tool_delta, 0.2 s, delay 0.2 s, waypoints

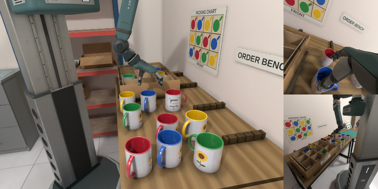R 27 301 807, 6 97 22, 97 0 -25, 91, tips 15 -7 125, 21 100 126, 5 100 125. Base. Camera 442, -2 41 91, 100 5 0

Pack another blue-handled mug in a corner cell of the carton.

R481493497499501506499t500500500i500500500m500500500 B499500500
